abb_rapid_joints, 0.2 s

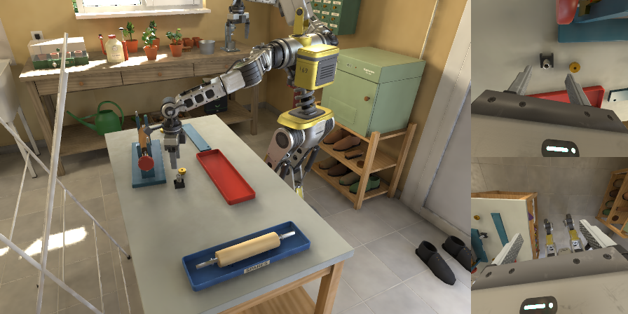R joints 126 3 -100 67 -54 96 -116, 436 31 412, 0 0 -100, 0 -100 0, 110. L joints 84 130 -108 72 101 -69 -9, -8 710 112, 0 0 -100, 78 -62 0, 64. Torso joints 432. Base. Camera -916 1178 720, 66 -55 -51, -64 -77 0
T_ROB_R: MoveAbsJ [125.7,2.7,-100.4,67.4,-54.1,96.4,-116.4], vmax, fine, tool0;
T_ROB_R: g_MoveTo 110.0;
T_ROB_L: MoveAbsJ [84.1,129.6,-108.4,71.8,101.3,-69.3,-8.9], vmax, fine, tool0;
T_ROB_L: g_MoveTo 64.4;
Set_torso [432.0];
Set_base [0.0,0.0,0.0];

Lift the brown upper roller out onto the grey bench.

T_ROB_L: MoveAbsJ [79.3,129.5,-98.4,73.8,101.5,-75.8,-20.1], vmax, fine, tool0;
